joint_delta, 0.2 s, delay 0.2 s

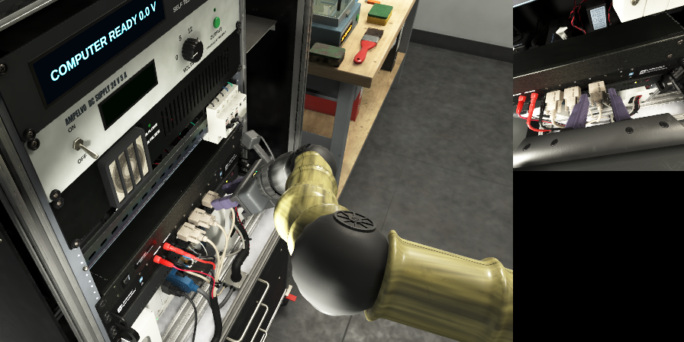R joints -62 80 -64 95 139 62 -103, 655 340 303, 54 55 -64, 71 -70 -1, 36. Torso joints 772. Camera 46 497 966, 68 -25 -69, -34 -94 0

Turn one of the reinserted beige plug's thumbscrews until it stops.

R503495507505505507504500
